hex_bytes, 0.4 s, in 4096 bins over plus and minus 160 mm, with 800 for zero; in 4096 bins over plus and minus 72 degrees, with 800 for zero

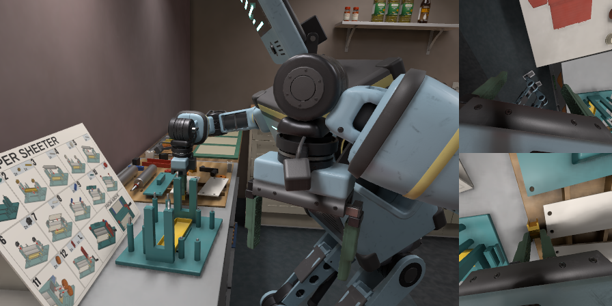R -144 420 1003, 0 100 0, 8 0 100, 20. L 93 232 362, 0 100 0, -85 1 52, 110. Base. Camera 471, 1 27 96, 100 -3 0

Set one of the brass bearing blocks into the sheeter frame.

79F6F24B5803802821E49800800800800800800000800800800
